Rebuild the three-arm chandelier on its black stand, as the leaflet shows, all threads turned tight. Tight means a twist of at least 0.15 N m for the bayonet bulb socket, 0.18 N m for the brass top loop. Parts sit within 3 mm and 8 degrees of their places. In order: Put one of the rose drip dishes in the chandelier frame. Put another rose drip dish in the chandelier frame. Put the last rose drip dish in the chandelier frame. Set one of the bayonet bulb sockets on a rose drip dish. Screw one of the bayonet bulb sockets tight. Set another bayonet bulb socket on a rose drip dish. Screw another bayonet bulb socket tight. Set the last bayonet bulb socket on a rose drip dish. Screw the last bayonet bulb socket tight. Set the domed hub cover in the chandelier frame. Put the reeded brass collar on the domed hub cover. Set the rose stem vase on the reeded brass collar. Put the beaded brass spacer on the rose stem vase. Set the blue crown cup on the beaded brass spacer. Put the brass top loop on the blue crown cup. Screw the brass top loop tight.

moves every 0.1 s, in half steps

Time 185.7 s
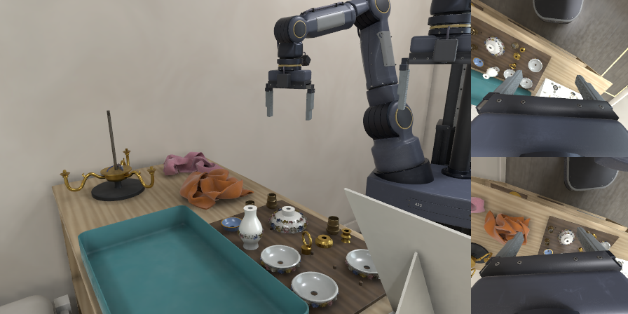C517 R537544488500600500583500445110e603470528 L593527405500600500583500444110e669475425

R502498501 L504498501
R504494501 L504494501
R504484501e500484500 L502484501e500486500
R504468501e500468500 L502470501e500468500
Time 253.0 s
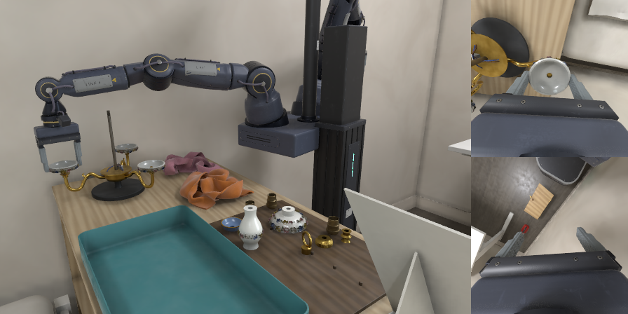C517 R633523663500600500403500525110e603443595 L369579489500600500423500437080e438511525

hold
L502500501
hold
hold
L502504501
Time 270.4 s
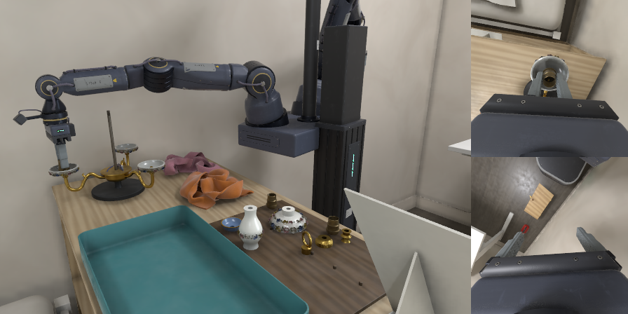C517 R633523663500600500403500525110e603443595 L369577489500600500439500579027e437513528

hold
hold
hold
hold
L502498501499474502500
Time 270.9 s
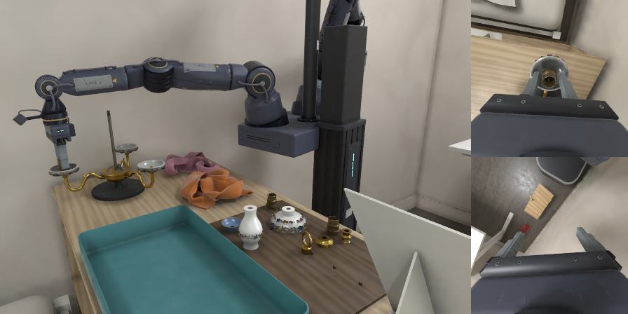C517 R633523663500600500403500525110e603443595 L369577489500600500439500579041e437514528

L502498501499430502500
L502496501500398500500e499508502
L503496499500388500500
L504500500500388500500
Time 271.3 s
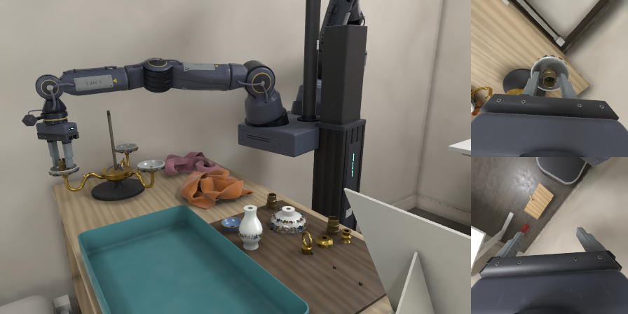C517 R633523663500600500403500525110e603442595 L369577489500600500403500525041e437514529

L502498501500386500500
L502496501500386500500
L502498501500386500500
L502498501500386500500
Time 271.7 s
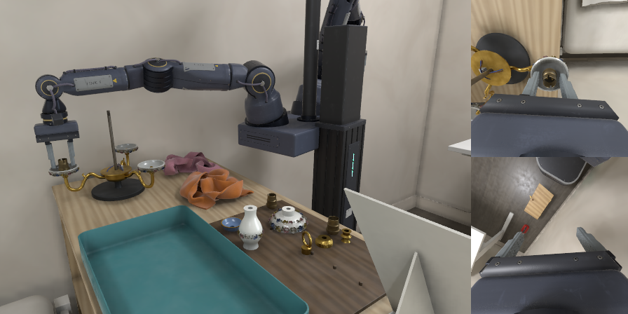C517 R633523663500600500403500525110e603442595 L369577489500600500417500444041e437514529

L504498500500386500500
L503498499499384502500e496504507
L501496503499386502500
L501498503502386501500
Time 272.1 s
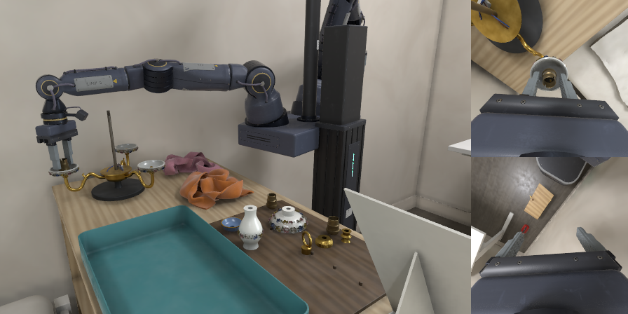C517 R633523663500600500403500525110e603442595 L369577489500600499487499401041e436514529

L502498501502386501500
L503498499500386500500
L502498501500388500500
L502498501500386500500
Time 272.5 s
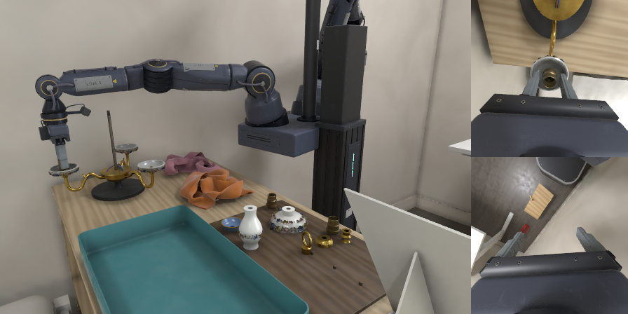C517 R633523663500600500403500525110e603442595 L369577489500600500566500425041e437514528

L504498500500386500500
L504498500499386502500e496502509
Re500500500 L502496501499386502500
L502496501500386500500
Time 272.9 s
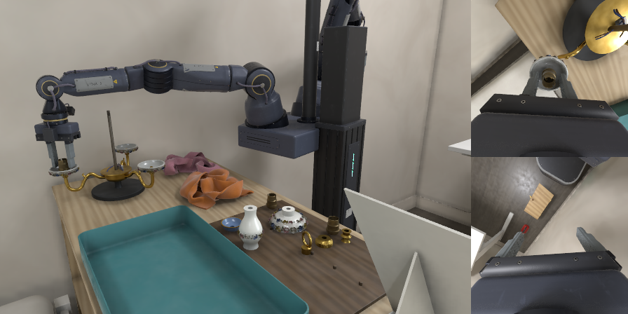C517 R633523663500600500403500525110e603443595 L369577489500600499600500500041e437515529

L502496501502388501500e501502498
L502502501502412501500
L502498501499454502500
L502498501
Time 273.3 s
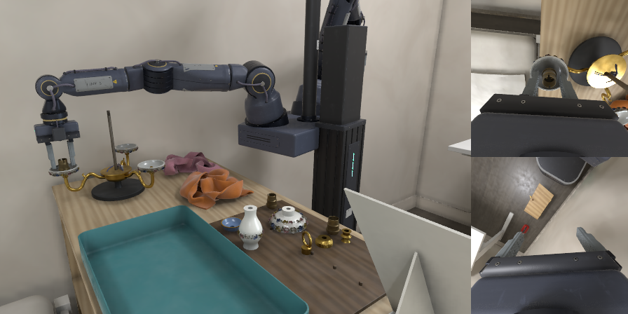C517 R633523663500600500403500525110e603442595 L369577489500600500582500557041e436515529

L501496503500500500500
hold
L503498499
hold
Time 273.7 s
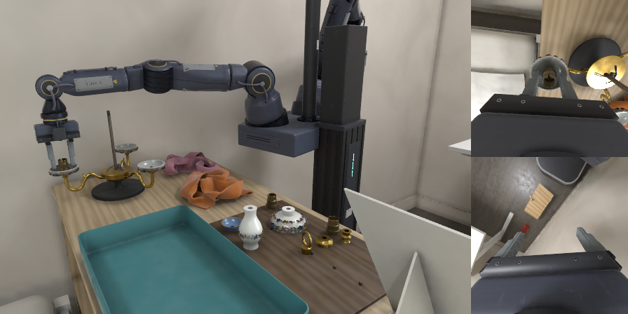C517 R633523663500600500403500525110e603442595 L369577489500600500582500557041e437515529

L502498501500500500460
hold
hold
hold
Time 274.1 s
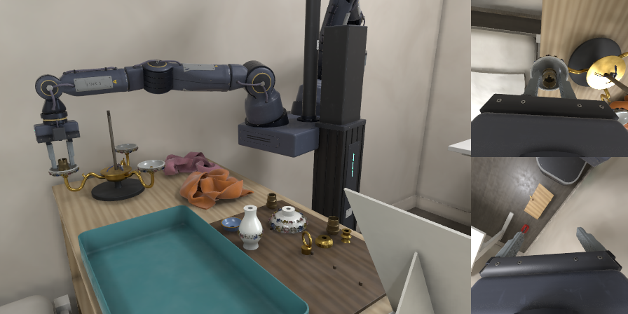C517 R633523663500600500403500525110e603442595 L369577489500600500582500557030e437515529

hold
hold
L504498502500524500500
L504498502500570500500
